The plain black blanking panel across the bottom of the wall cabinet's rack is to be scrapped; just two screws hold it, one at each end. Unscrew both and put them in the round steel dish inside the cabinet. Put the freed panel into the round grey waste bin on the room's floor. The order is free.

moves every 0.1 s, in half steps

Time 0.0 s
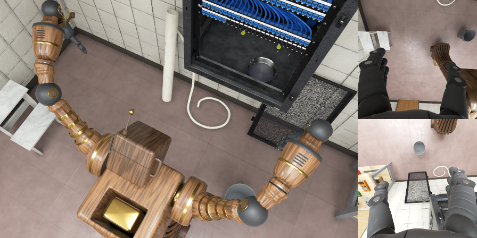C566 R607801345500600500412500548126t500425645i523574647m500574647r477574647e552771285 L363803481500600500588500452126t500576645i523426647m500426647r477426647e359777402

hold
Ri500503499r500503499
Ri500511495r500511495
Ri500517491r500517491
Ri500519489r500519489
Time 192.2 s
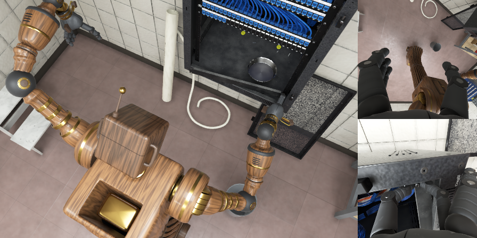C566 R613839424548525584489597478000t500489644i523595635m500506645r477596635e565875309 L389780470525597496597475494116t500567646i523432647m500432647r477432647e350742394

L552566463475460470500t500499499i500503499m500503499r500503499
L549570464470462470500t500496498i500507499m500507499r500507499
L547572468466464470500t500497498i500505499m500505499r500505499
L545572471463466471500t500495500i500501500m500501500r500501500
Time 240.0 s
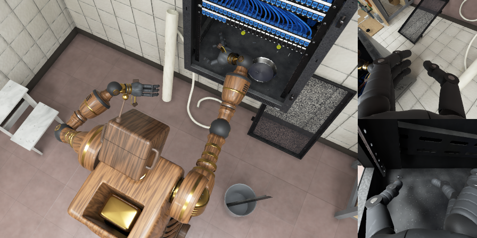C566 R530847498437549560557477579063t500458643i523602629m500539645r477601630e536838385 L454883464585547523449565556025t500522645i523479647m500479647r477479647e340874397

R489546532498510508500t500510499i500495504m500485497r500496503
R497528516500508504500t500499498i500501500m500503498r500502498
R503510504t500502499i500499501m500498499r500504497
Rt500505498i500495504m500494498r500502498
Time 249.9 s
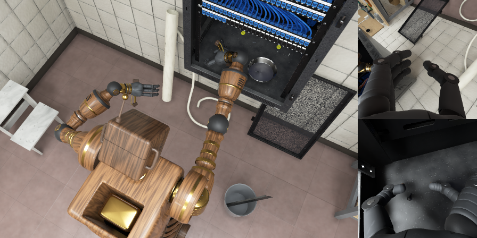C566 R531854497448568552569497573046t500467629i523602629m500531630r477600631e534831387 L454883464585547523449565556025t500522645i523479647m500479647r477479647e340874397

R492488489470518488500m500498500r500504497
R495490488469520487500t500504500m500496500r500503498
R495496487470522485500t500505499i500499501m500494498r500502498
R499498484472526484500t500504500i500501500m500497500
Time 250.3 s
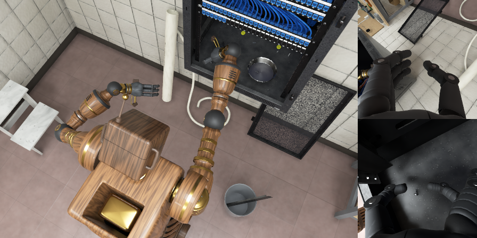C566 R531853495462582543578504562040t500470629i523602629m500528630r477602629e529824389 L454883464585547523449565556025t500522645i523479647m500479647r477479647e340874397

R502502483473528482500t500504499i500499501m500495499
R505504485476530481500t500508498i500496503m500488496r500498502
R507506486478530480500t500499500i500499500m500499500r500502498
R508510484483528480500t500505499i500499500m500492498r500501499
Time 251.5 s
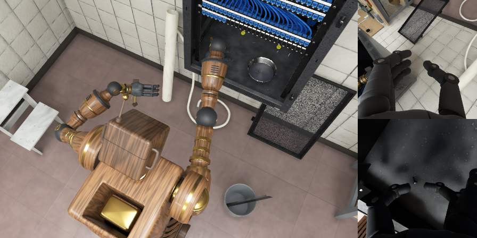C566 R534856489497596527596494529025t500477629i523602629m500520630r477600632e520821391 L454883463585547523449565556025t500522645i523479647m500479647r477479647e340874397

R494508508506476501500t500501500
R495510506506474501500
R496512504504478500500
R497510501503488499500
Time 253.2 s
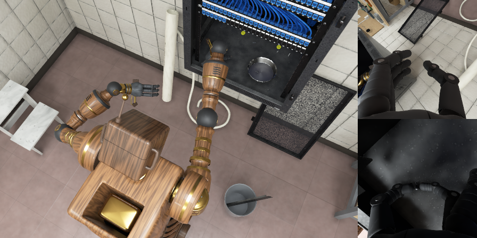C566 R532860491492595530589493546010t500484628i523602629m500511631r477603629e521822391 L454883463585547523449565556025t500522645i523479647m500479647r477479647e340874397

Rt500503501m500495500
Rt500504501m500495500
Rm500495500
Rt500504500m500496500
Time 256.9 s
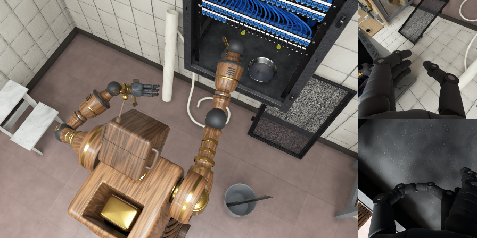C566 R553849485494595532591492541000t500489628i523590638m500504631r477590638e530820389 L454883464585547522449565556025t500522645i523479647m500479647r477479647e340874397

R569476478503510499500
R569478478503510499500
R567480477503510499500
R566482479504510500500
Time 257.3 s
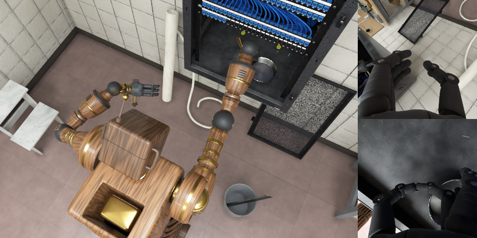C566 R568844480496594534594491533000t500489628i523590638m500504631r477590638e538819386 L454883464585547522449565556025t500522645i523479647m500479647r477479647e340874397

R566486479504510500500
R569490478504510500500
R571494479503512499500
R566498479503512499500
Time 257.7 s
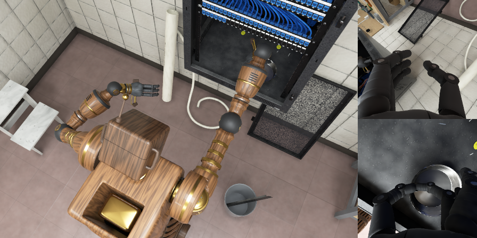C566 R584842476500593537596490525000t500489628i523590638m500504631r477590638e545817383 L454883464585547522449565556025t500522645i523479647m500479647r477479647e340874397

R561504481505510498500
R555514483504508500500
R547520485503506499500
R535522488501506498500
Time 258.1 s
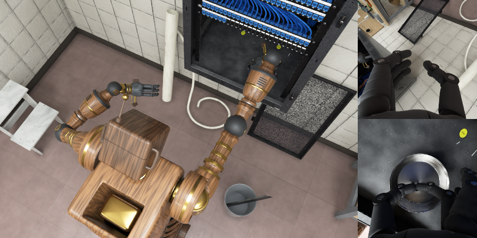C566 R595846472502592540598489519000t500489628i523590638m500504631r477590638e551818380 L454883463585547523449565556025t500522645i523479647m500479647r477479647e340874397

R524524492
R515522496
R508520497
R504510497
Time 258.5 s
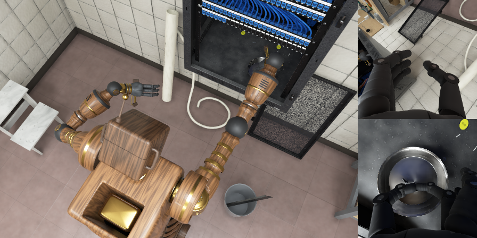C566 R598851471503592539598489518000t500489628i523590638m500504631r477590638e552820379 L454883464585547523449565556025t500522645i523479647m500479647r477479647e340874397

R501502498
hold
hold
R500504500502500501500
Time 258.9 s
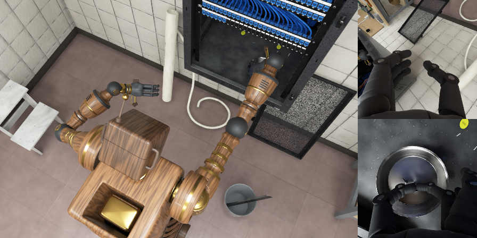C566 R598851471503592540598489518000t500489628i523590638m500504631r477590638e553821379 L454883464585547523449565556025t500522645i523479647m500479647r477479647e340874397

R500512500
R500514500
R500510500
R498504499
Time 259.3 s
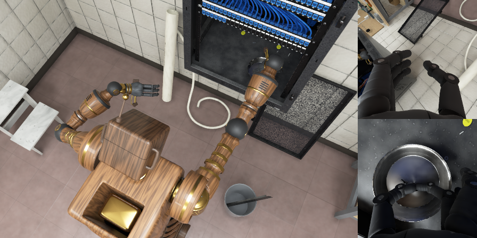C566 R598854472503592540598489518000t500489628i523590638m500504631r477590638e553823378 L454883464585547523449565556025t500522645i523479647m500479647r477479647e340874397

R498502499
hold
hold
hold
Rt500501500m500499500
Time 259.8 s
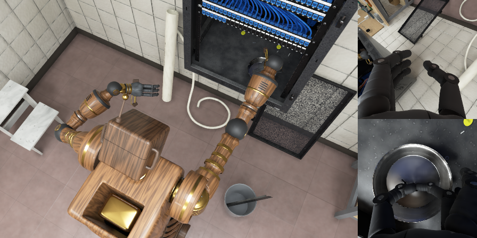C566 R598854472503592540598489518000t500489628i523590638m500504631r477590638e553824378 L454883464585547523449565556025t500522645i523479647m500479647r477479647e340874397

Rt500499500m500499500
Rt500498500m500502500
Rt500497500m500503500
Rt500493500i500503498m500510500r500503498
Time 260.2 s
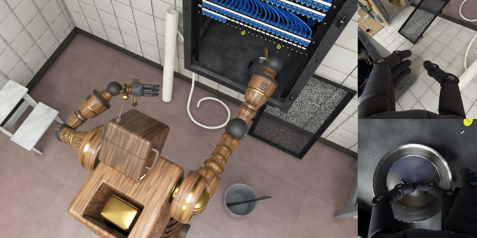C566 R598854472503592540598489518000t500487629i523590638m500505631r477590638e553824378 L454883464585547523449565556025t500522645i523479647m500479647r477479647e340874397

Rt500487501i500507495m500516500r500508495
Rt500491501i500507495r500508494
Rt500494500i500506496r500508494
Ri500505497r500505496
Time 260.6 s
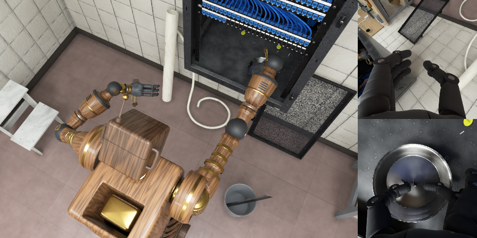C566 R598854472503592540598489518025t500478629i523598633m500520631r477599632e553824378 L454883464585547523449565556025t500522645i523479647m500479647r477479647e340874397

Ri500504497r500504497
Ri500503497
hold
hold
Ri500502498
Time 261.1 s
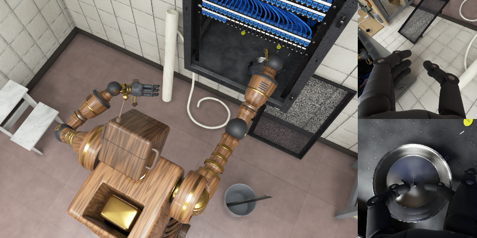C566 R598854472503592540598489518026t500477629i523598633m500521631r477602630e553824378 L454883464585547523449565556025t500522645i523479647m500479647r477479647e340874397

Rr500500499
Ri500502498
Rr500501499
R501492498i500502498r500504496 Lt500509500i500492500m500492500r500492500
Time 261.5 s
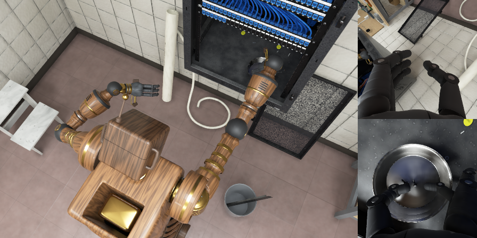C566 R598854472503592540598489518026t500477629i523596635m500521631r477600632e553824378 L454883464585547523449565556026t500522645i523479647m500479647r477479647e340874397

R499482497i500503497r500504496 Lt500517500i500484500m500484500r500484500
R497468496 Lt500524500i500476500m500476500r500476500
R496456494503500499500i500505496r500504497 Lt500528500i500473500m500473500r500473500
R492450485504500497500 Lt500528500i500473500m500473500r500473500
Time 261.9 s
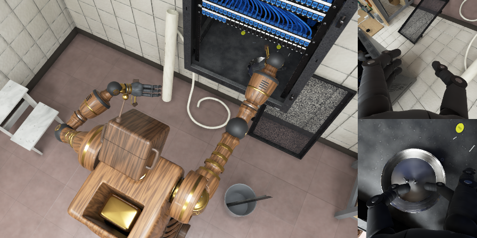C566 R598846471503591541598488518026t500477629i523596635m500521631r477601630e553822378 L454883464585547522449565556075t500546646i523453647m500453647r477453647e340874397

R486452475507500495500r500503497 Lt500531499i500472499m500472499r500472499
R482454469509500495500t500497500i500504496m500503500r500501499 Lt500526499i500477499m500477499r500477499
R480464463512500495500t500489501i500504497m500512501 Lt500517499
R477474457512500493500t500486507m500517508 Lt500509499
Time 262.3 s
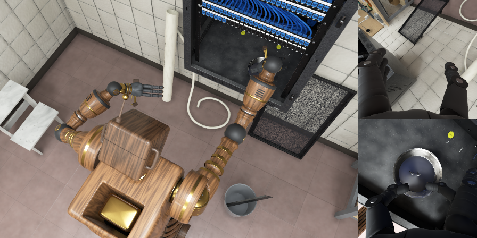C566 R594837464508587549597482516037t500472629i523600631m500527632r477603629e553834377 L454883464585547522449565556126t500574645i523426646m500426646r477427646e340874397

R474482454512500493500t500486508
R472484453514500494500t500498501m500501497
R468490446518500491500t500497501m500504503
R465496440519500489500t500497503m500505505
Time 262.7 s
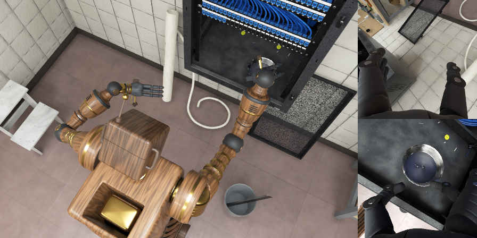C566 R587834452514579559596474513054t500465634i523603629m500536636r477603629e552851372 L454883464585547522449565556126t500576645i523426646m500426646r477426646e340874397

R460500436521498488500t500489511m500509511 Lt500499500
R458504432524498487500t500487508m500513507 Lt500499500
R458508428524500487500t500494506m500504505
R455508424525500486500t500490503m500510502
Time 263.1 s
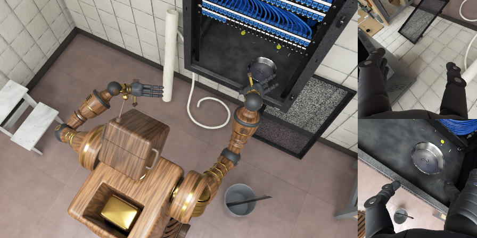C566 R578834437521565573592462507077t500453644i523603629m500548646r477603629e550870361 L454883464585547522449565556126t500575645i523426646m500426646r477426646e340874397

R454512422525500486500t500483502m500515501
R453514423524498487500t500476500m500523500
R459514435521498490500t500477500m500521500
R468514451518500491500
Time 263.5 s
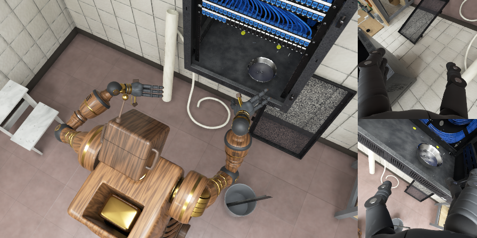C566 R570836423526551582588453501119t500432646i523603629m500569647r477603629e549886343 L454883463585547522449565556126t500575645i523426646m500426646r477426646e340874397

R476512463514500494500t500492499
R478506467512500495500
R485502477
hold
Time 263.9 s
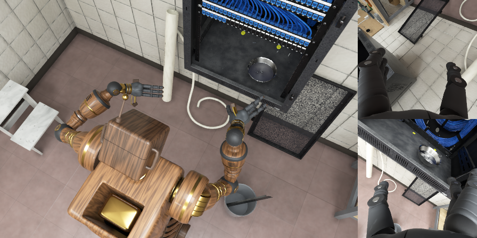C566 R565838415528542586586449496126t500425645i523603629m500574647r477603629e549892332 L454883463585547522449565556126t500575645i523426646m500426646r477426646e340874397

hold
hold
hold
hold
hold
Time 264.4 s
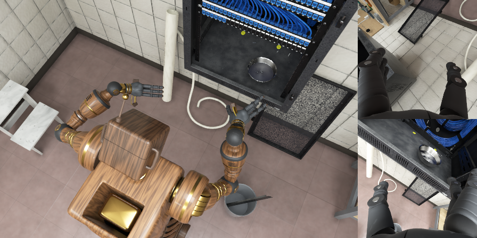C566 R565838416528542586586450496126t500424645i523603629m500574647r477603629e549892332 L454883464585547522449565556126t500575645i523426646m500426646r477426646e340874397

L499498497
hold
hold
hold
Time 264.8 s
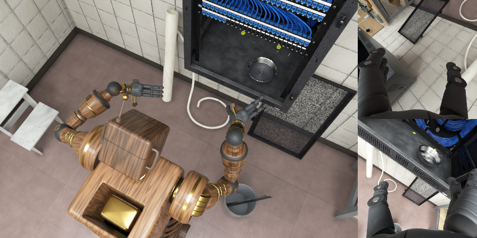C566 R565838416528542586586450496126t500424645i523603629m500574647r477603629e549892332 L454883463585547523449565556126t500575645i523426646m500426646r477426646e340874397

hold
hold
hold
hold
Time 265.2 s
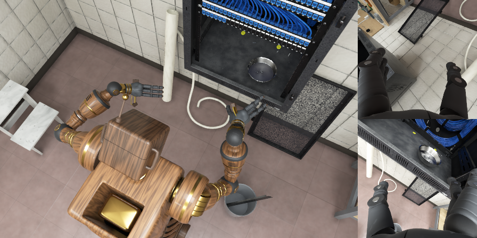C566 R565838416528542586586450496126t500424645i523603629m500574647r477603629e549892332 L454883463585547523449565556126t500575645i523426646m500426646r477426646e340874397

hold
hold
hold
hold
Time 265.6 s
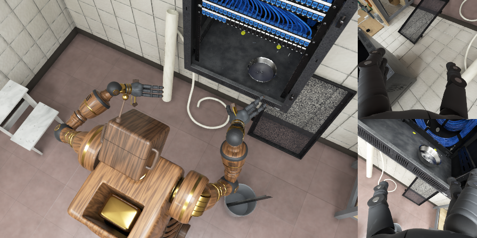C566 R565838416528542586586450496126t500424645i523603629m500574647r477603629e549892332 L454883463585547523449565556126t500575645i523426646m500426646r477426646e340874397

done
